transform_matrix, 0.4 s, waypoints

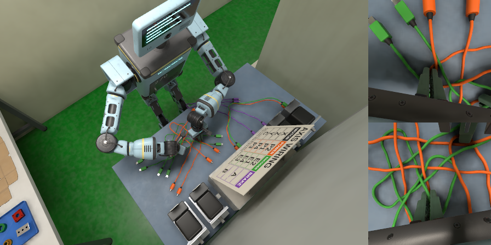R 432 -200 16, -16 34 -93, 91 41 -1, 5. L 473 -71 17, 21 -2 -98, -5 -100 1, 4. Base. Camera 807 -381 1198, -37 23 -90, 64 76 -7
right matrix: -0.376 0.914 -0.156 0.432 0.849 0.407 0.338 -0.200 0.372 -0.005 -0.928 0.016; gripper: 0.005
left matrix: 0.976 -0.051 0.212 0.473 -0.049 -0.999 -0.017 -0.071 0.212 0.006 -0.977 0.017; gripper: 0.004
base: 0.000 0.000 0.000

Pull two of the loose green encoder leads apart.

right matrix: -0.374 0.914 -0.159 0.433 0.844 0.407 0.349 -0.201 0.383 -0.004 -0.924 0.020; gripper: 0.000
left matrix: 0.977 -0.050 0.209 0.472 -0.049 -0.999 -0.013 -0.063 0.209 0.002 -0.978 0.028; gripper: 0.000
